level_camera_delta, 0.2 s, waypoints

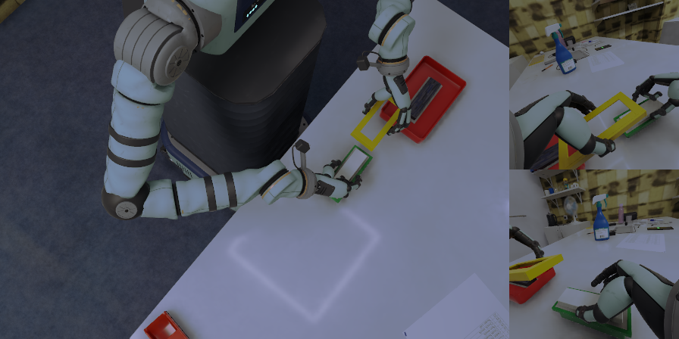R 213 1184 359, 49 62 62, 78 2 -63, 27, tips 13 12 104, 13 65 106, 6 37 58. L 278 1134 460, -38 87 -33, -76 -9 64, 53, tips 14 -7 104, 18 -73 105, 3 -73 105. Base. Camera 1243, 1 96 29, 100 -1 0

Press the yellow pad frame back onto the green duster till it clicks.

R489477488501500499501t500500500i500502500m500500504 L493505481513501493485t501487499i500508500m500505500 B500500500
